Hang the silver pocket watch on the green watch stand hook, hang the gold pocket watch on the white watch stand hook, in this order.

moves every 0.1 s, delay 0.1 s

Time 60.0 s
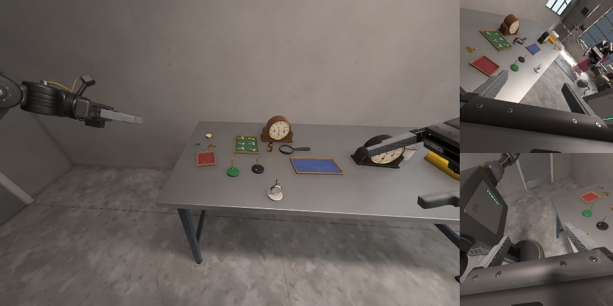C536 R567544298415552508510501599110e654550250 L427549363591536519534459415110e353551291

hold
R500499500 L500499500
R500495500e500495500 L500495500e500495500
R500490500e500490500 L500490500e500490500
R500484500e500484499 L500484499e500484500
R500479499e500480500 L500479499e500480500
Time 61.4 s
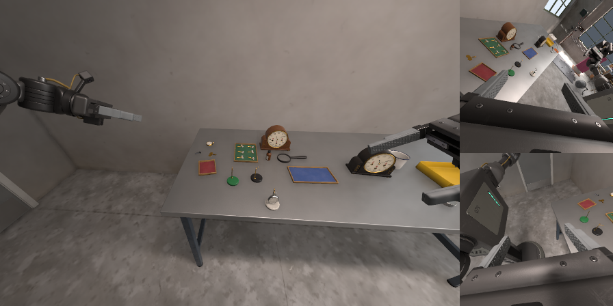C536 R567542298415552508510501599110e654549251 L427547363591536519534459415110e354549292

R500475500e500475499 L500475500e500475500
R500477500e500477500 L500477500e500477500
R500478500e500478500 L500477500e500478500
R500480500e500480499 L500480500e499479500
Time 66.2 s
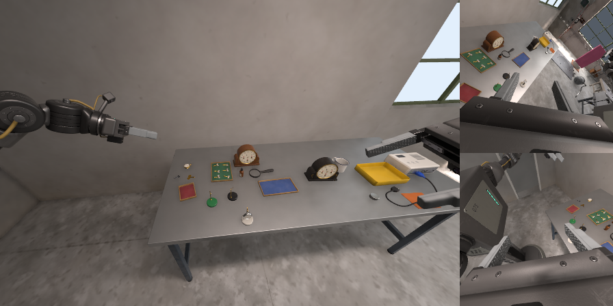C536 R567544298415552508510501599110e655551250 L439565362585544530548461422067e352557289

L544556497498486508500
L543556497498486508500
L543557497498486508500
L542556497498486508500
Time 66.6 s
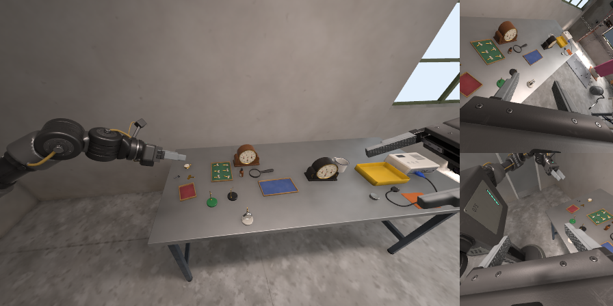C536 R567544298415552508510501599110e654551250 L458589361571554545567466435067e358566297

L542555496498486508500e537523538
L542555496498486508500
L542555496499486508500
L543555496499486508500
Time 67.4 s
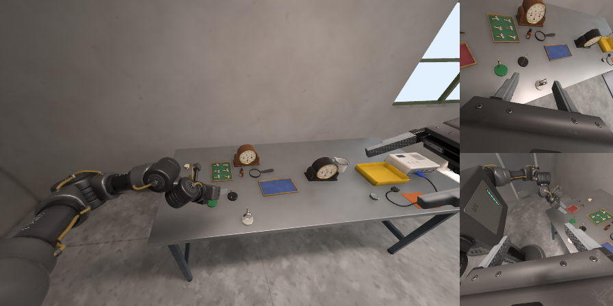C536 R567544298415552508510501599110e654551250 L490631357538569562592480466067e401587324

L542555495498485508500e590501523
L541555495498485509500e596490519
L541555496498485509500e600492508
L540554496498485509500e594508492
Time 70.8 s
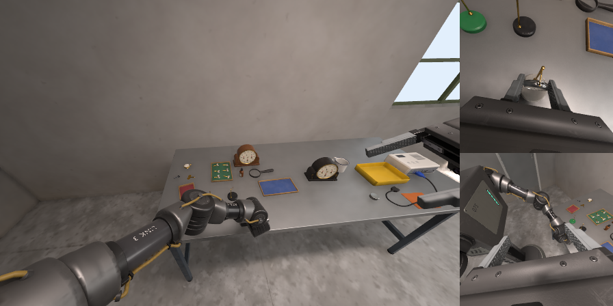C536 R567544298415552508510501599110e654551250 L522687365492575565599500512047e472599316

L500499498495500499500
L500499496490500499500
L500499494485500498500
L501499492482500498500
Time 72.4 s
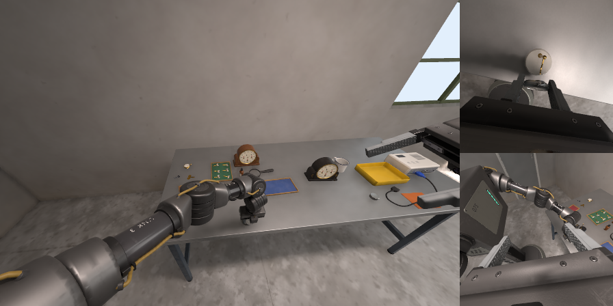C536 R567544298415552508510501599110e654551250 L523682354497599516599501512047e474592319

L500496492
hold
hold
hold
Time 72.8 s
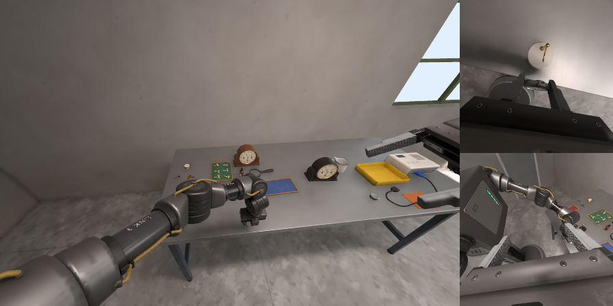C536 R567544298415552508510501599110e654551250 L523681351497599515599501512047e472592320

L487499496502499500500
L471499493505498501500
L452500493508496501500e445508516
L443499498508496501500e445496518
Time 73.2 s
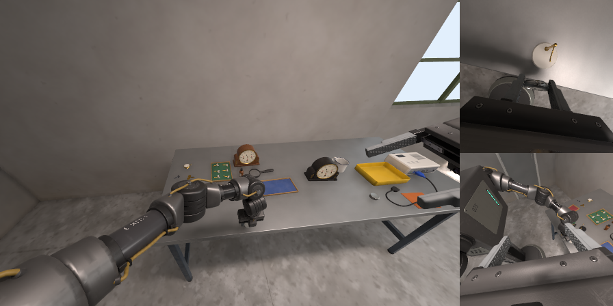C536 R567544298415551508510501599110e654551250 L516680349496598520599501514047e460595323

L437500508506495501500e445488518
L437500519504494501500
L441500530501493501500
L447500536498494500500
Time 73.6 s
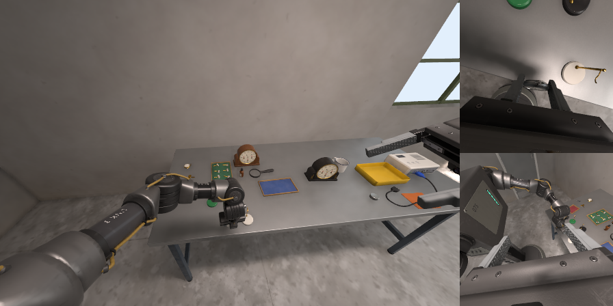C536 R567544298415552508510501599110e655551250 L496680352494596527598500520047e444592328

L457499540496495499500
L468500542494495498500
L480499542494496498500
L489499537494497498500
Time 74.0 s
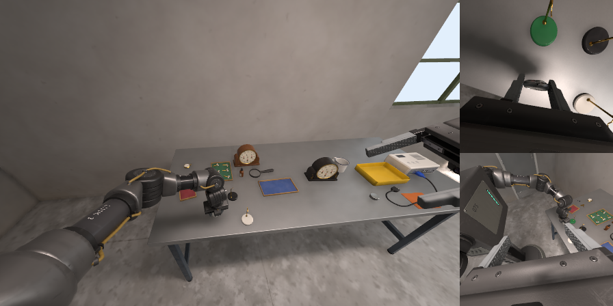C536 R567544298415552508510501599110e655551250 L479681367493597522596501528047e433588330

L496499529496498498500
L497499520497499499500
L498500510
hold
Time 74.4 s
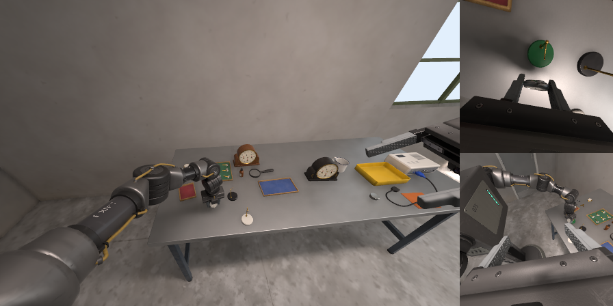C536 R567544298415552508510501599110e654551250 L476681379495599515595500531047e439586331

hold
hold
hold
L501501503500495500500
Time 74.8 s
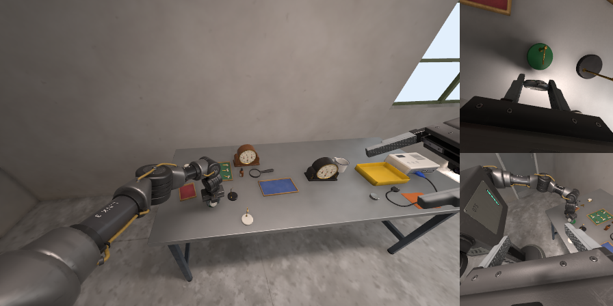C536 R567544298415552508510501599110e654551250 L476681380495599515595500530047e441586331

L501503507500490500500
L500505510500489500500
L498506510500491500500
L497506509500494500500
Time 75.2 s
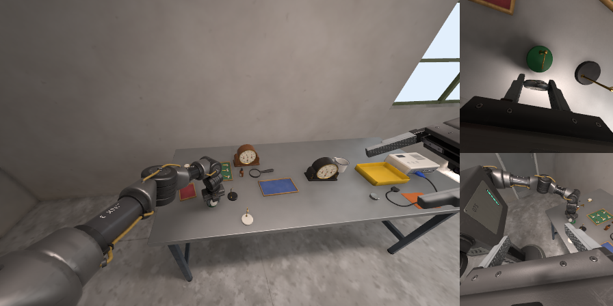C536 R567544298415552508510501599110e654551250 L476682383493599514591500541047e448587329

L498505508501497500500
L497504507
L497504505503500501500
L497504505505500502500
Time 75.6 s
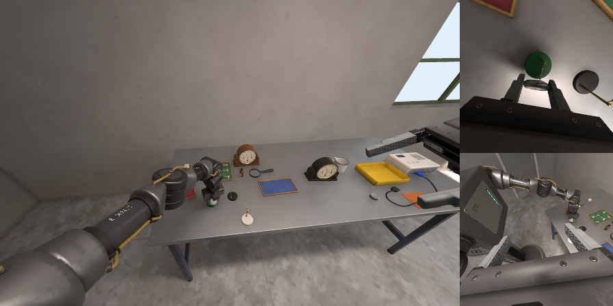C536 R567544298415552508510501599110e654551250 L475684385493599514590500544047e453588328

L497504505507500504500
L497503506510500505500
L496503507513500507500
L496502508516500508500
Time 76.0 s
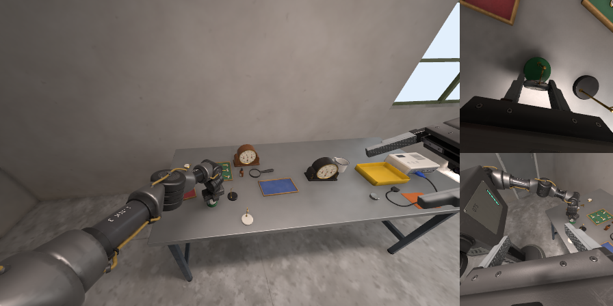C536 R567544298415552508510501599110e654551250 L474685387488597522590500544047e450590328

L496502508517501508500
L496501508518501509500
L496501507518500509500
L497500506515500507500
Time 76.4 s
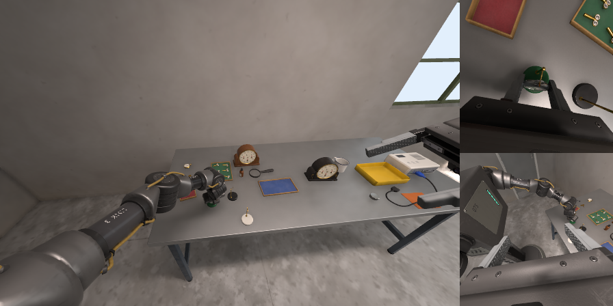C536 R567544298415552508510501599110e654551250 L472686391477586545590501544047e446593327

L498500504511500505500
L499500503506500503500
hold
hold
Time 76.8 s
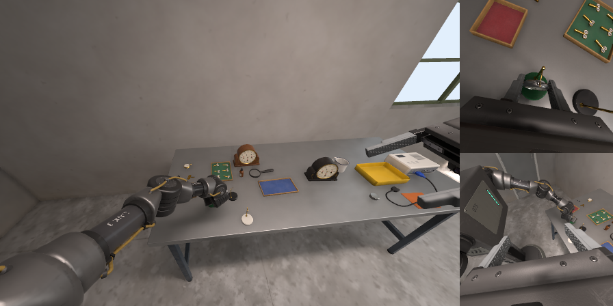C536 R567544298415552508510501599110e654551250 L471687392472578556590500544047e446595326

hold
L500500500500500500517
hold
hold
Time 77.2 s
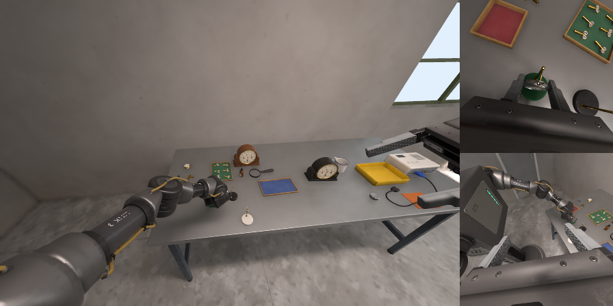C536 R567544298415552508510501599110e654551250 L471687392472578556590500544056e447595326

hold
L501497497
L503491494
L505482489498500499500
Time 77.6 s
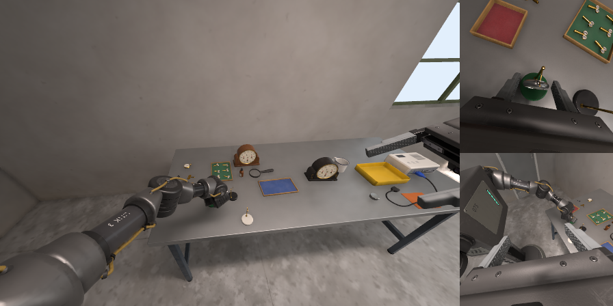C536 R567544298415552508510501599110e654551250 L471686392472578556590500544064e446594327

L508473484495500497500
L508463482493500496500
L508453484492500496500e487471512
L505450490494500498500e491470511
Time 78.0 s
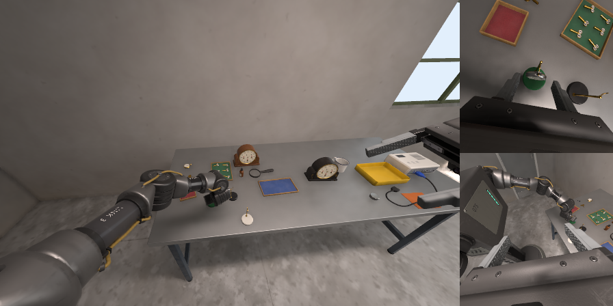C536 R567544298415552508510501599110e654551250 L474677387475581552590500544064e441589329

L502453495496500499500e495470510
L500466498e498476507
L499482500
hold
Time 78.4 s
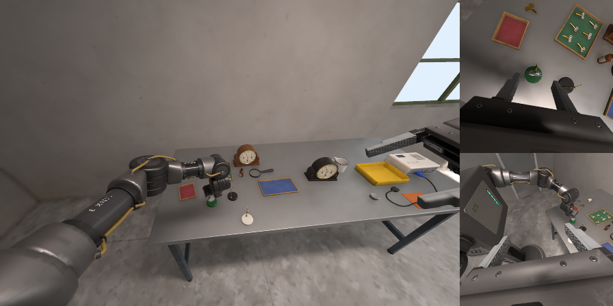C536 R567544298415552508510501599110e654551250 L475659384477585548590500544064e438577334

hold
L500500500
hold
B505500500
B515500500
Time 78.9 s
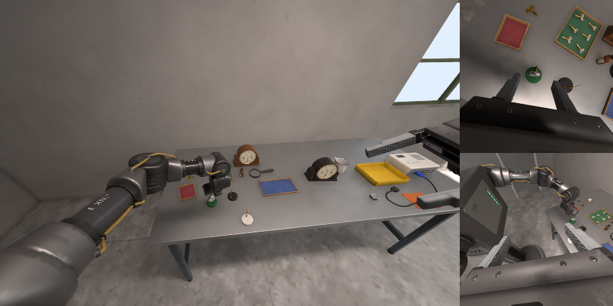C536 R567544298415552508510501599110e654551251 L475659384476585547590500544064e438577334

B526500500
B536500499
B545500499
B554500500
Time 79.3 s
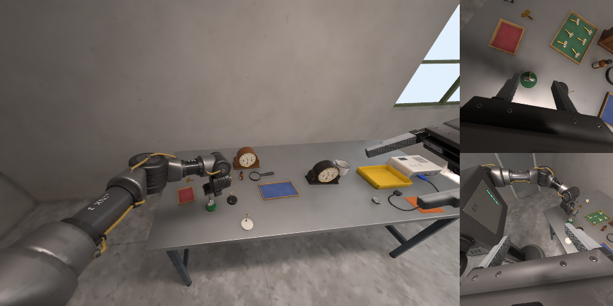C536 R567544298415552509510501599110e655551251 L475658385477585548590500544064e438577335

B560500500
B565500499
B569500499
B570500500
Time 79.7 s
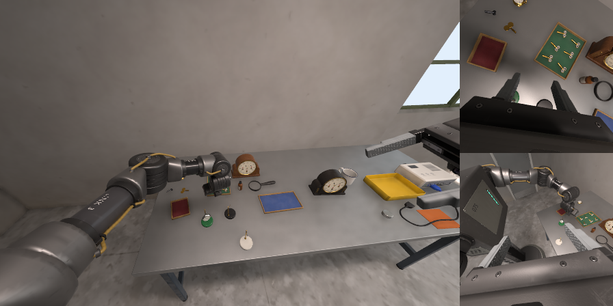C536 R567544298415552508510501599110e654551251 L475658384476585548590500544064e438577334

B569500500
B566500499
B563500499
B556500500
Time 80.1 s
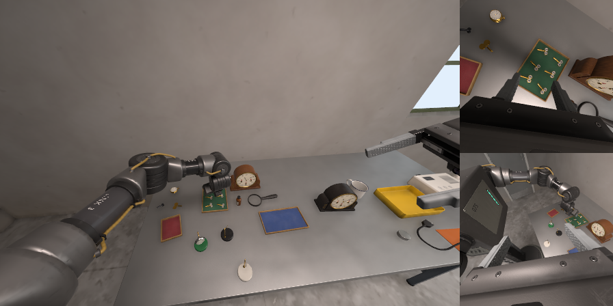C536 R567544298415552508510501599110e654551250 L475659384476585547590500544064e438577333

B550500500
B541500500
B531500500
B520500500
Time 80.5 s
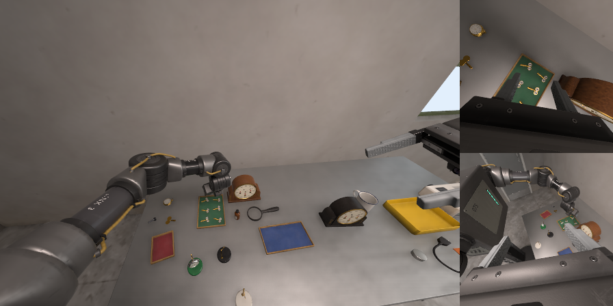C536 R567544298415552508510502599110e654551250 L475659383476585547590501544064e438577334

B509500500
hold
hold
hold
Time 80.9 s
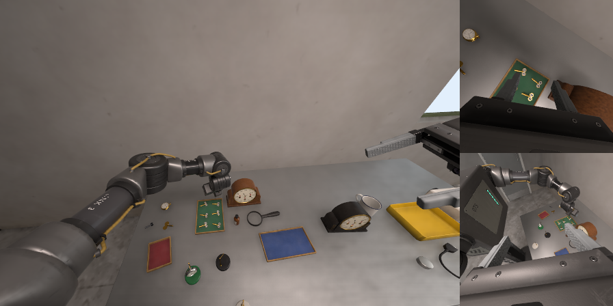C536 R567544298415552508510501599110e654551250 L475659384476585547590500544064e438577334

hold
hold
L491504502498507499500
L480506501496514499500
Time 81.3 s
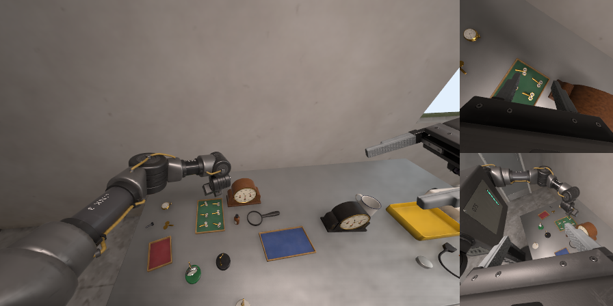C536 R567544298415552508510501599110e654551250 L475659384477585547590500543064e437577333

L466509501495522499500
L459512501494528498500
L453515502494532498500
L454514502496532499500
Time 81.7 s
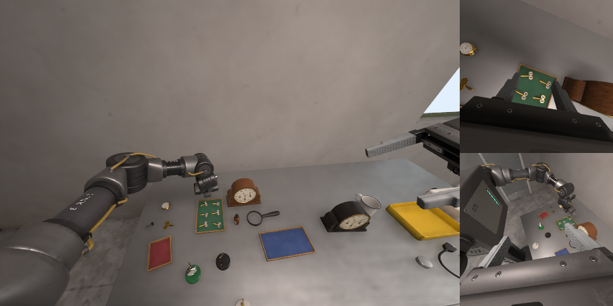C536 R567544298415551508510501599110e654551250 L465662385489588546598502520064e419576333

L454514502497533499500
L454513501498533499500
L453513502499533499500
L452514502500533500500
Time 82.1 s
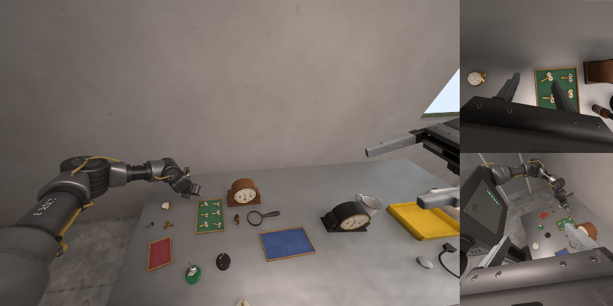C536 R567544298415552508510501599110e654551250 L445668386512590541596500472064e391574324

L452514502500534500500
L453514501500533500500
L454513500500533499500
L456513500500532500500
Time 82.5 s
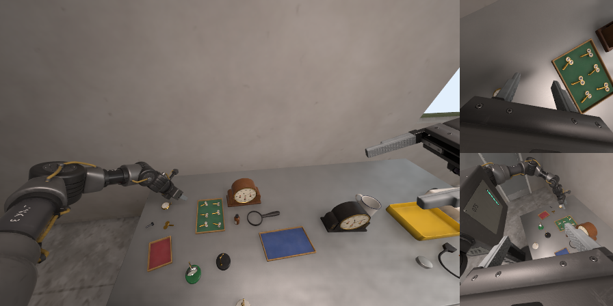C536 R567544298415552508510501599110e655551250 L428674386528590532575501434064e383574319

L458512500500531500500
L463511500499527501500
L472508500499519500500
L481505500500511500500
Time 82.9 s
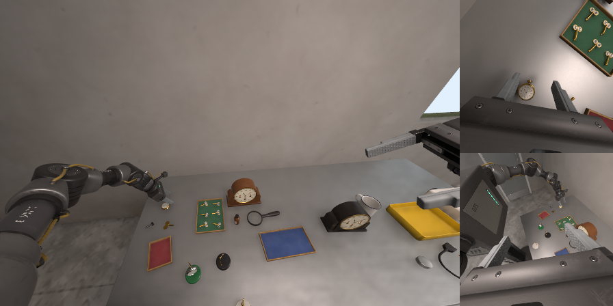C536 R567544298415552508510501599110e655551250 L413678386537591520547500412064e386576320

L490503499500505500500
L496501499
hold
hold
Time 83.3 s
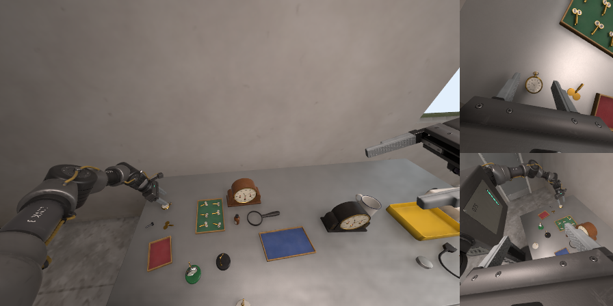C536 R567544298415552508510501599110e654551250 L408679386539591516537500407064e388578321

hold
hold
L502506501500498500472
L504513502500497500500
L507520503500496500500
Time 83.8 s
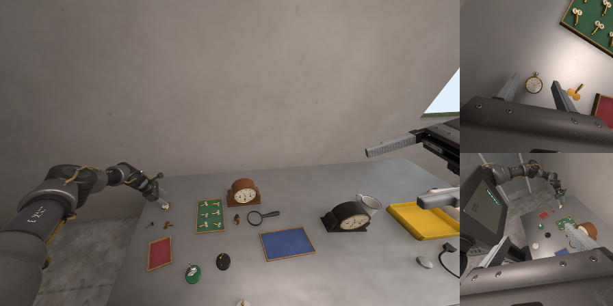C536 R567544298415552508510501599110e654551250 L408680386539591516538500408063e389579321

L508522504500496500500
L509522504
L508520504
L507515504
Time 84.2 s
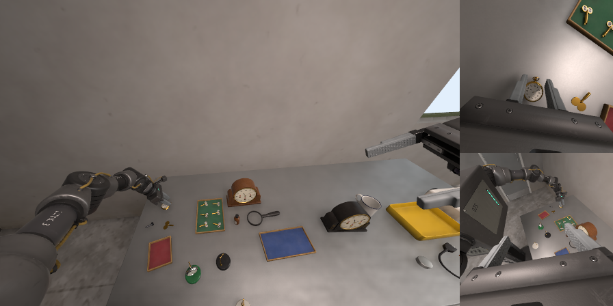C536 R567544298415552508510501599110e654551250 L411688388538591517542499409036e395587322

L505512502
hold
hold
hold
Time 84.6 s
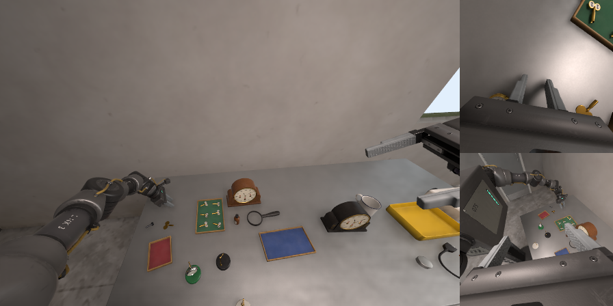C536 R567544298415552508510501599110e654551250 L413693389538591518542499409036e401593322

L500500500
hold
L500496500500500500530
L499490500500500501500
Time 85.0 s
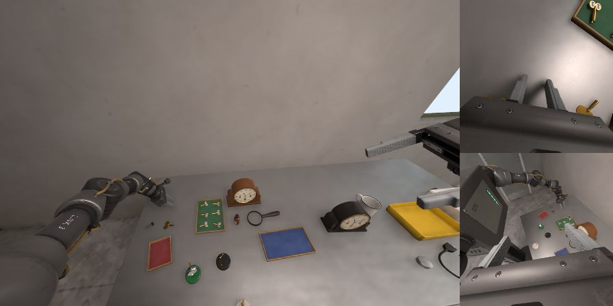C536 R567544298415552508510501599110e654551250 L413693389538591518543500410036e401592322

L497485499500503502500
L494483497499506505500
L492487494498510507500
L489492493497513510500
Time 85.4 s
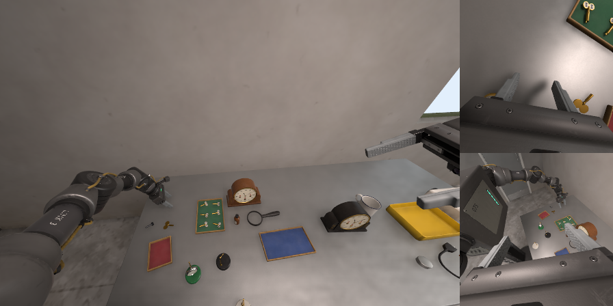C536 R567544298415552508510501599110e655551250 L412687388535592515538501408066e398587323

L487496492496516511500
L486497494497517512500e517496508
L486497493497517512500e516498507
L486497493498516512500e513498506
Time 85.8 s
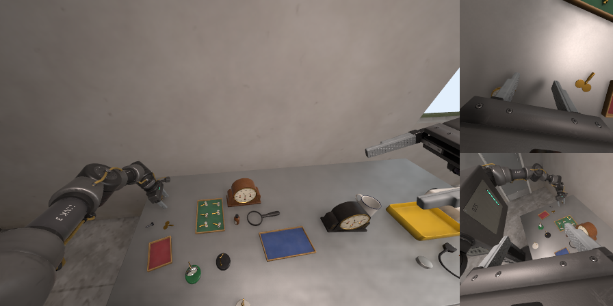C536 R567544298415552508510501599110e654551250 L407686386523597506518502402066e401582326

L486497493499516512500
L485497493500516513500
L486497493500517513500
L486497494500516512500
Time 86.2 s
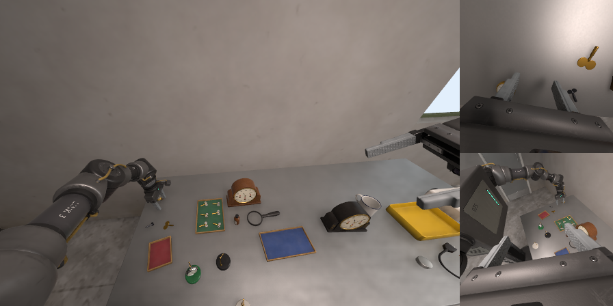C536 R567544298415552508510501599110e654551250 L401685383506600501493502400066e404579328

L486497495501516512500e497491501
L486497496502516512500
L486496495503516512500
L485496495503516512500
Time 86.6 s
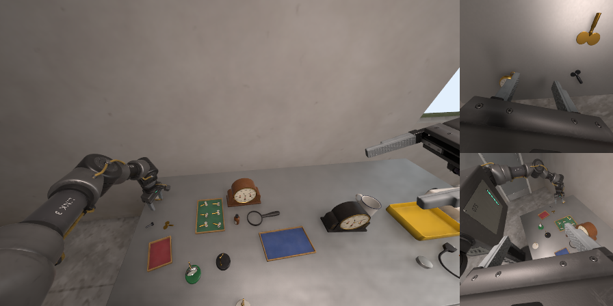C536 R567544298415552508510501599110e654551250 L395683381491599504471501404066e402574328

L486496495504516511500
L486496496505516511500e486491497
L488497497505515510500e486494496
L490497498504512508500e488497496
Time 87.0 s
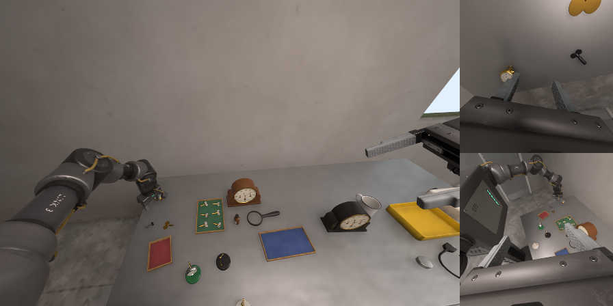C536 R567544298415552508510501599110e654551250 L390682379479597512454501411066e398570328

L493498499502508506500e493497496
L496499499501504503500
hold
hold
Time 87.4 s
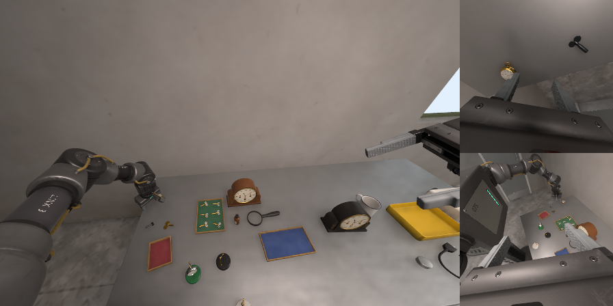C536 R567544298415552508510501599110e655551250 L388681379474595517445500417066e395569327

hold
B501500500
B510500500
B524500500
B538500500
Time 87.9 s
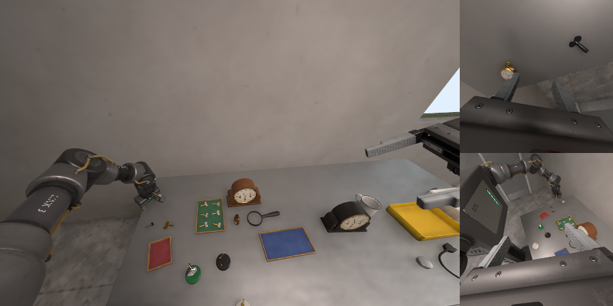C536 R567544298415552508510501599110e655551251 L388681380474595518445501417066e395570328

B545500500
B541500500
B528500501
hold
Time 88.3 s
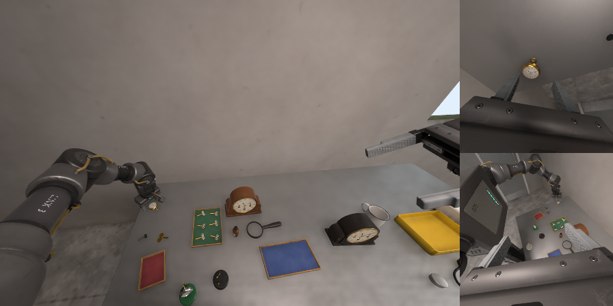C536 R567545297415552508510502599110e654550248 L388682378474595517445500416066e395569325

hold
hold
hold
hold
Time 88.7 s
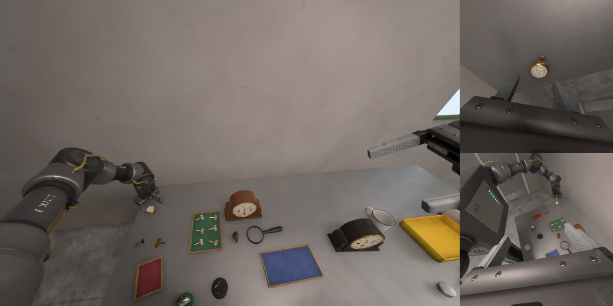C536 R567544297415552508510501599110e655551250 L388681379474595518445501416066e394569327

hold
hold
hold
hold
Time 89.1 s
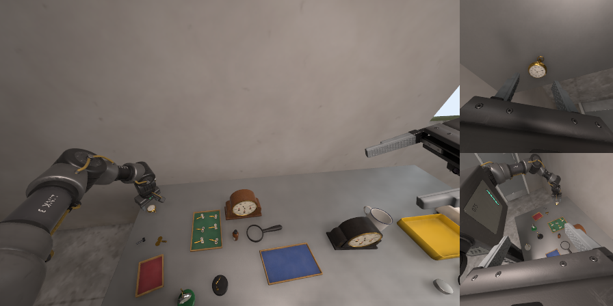C536 R567544298415552508510502599110e654551248 L388682378474595517445500416066e395569324

hold
hold
L499507502
L497514503499499500500
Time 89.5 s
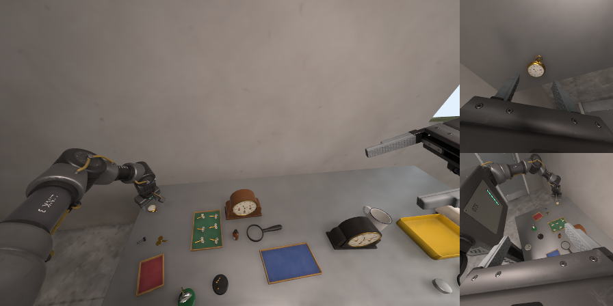C536 R567544298415552508510501599110e655551252 L388681380474595518445501416066e395570328

L495519501499498500500
L494518500500498500500
L495517500
L495516501
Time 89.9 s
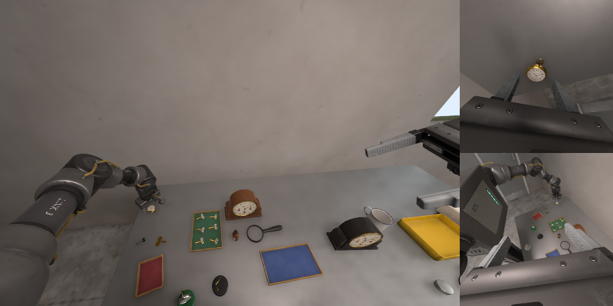C536 R567544298415552508510501599110e654551250 L387687379474595516447500415066e397575326

L497514503
L497511503
hold
hold
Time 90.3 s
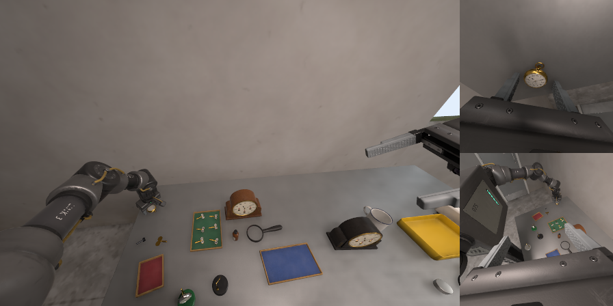C536 R567544298415552508510501599110e654551250 L385693380474595516447500415066e400582326

hold
hold
hold
L500501500500500500474
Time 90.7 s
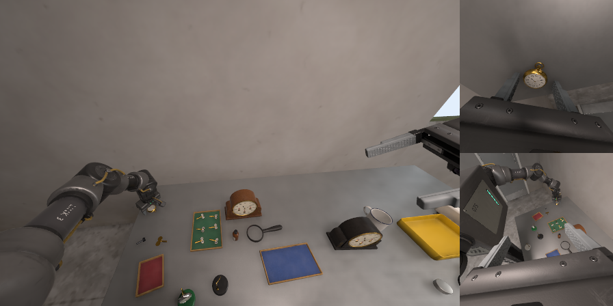C536 R567544298415552508510501599110e654551250 L385693380474595516447500415066e400581326

hold
hold
L500499500
hold
